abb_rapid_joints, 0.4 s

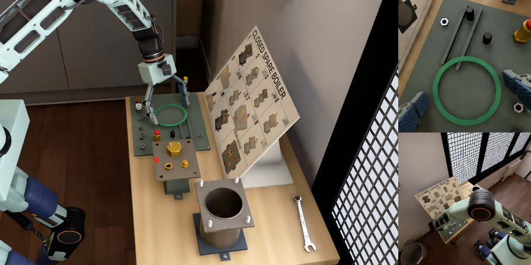R joints -33 55 17 90 -51 51 131, 484 311 806, 26 -28 -92, -76 -65 -1, 123. Torso joints 361. Base. Camera 458 -718 1735, 8 71 -70, 100 -7 5
MoveAbsJ [-33.4,54.8,17.4,89.8,-50.6,50.5,131.1], vmax, fine, tool0;
g_MoveTo 123.0;
Set_torso [360.5];
Set_base [0.0,0.0,0.0];

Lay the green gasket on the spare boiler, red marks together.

MoveAbsJ [-33.8,55.1,17.2,89.5,-50.7,50.8,131.3], vmax, fine, tool0;
g_MoveTo 105.0;
